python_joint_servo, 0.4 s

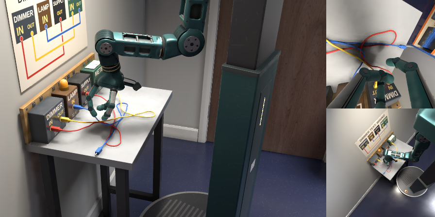R joints -41 -3 100 -12 -108 -49, 295 220 72, 2 42 -91, 3 91 42, 30, tips 0 22 124, 21 12 153, -20 12 152. Torso joints 780. Base. Camera -400 1049 672, 43 -77 -47, -87 -50 3
arm.servo_j([-0.722, -0.048, 1.752, -0.205, -1.877, -0.862])
arm.gripper.move(0.030)
arm.move_thumb(0.000, 0.022, 0.124)
arm.move_index(0.021, 0.012, 0.153)
arm.move_middle(-0.020, 0.012, 0.152)
torso.move(0.780)
base.move(0.000, 0.000, 0.000)

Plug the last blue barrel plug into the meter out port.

arm.servo_j([-0.952, 0.022, 1.603, -0.196, -1.798, -0.855])
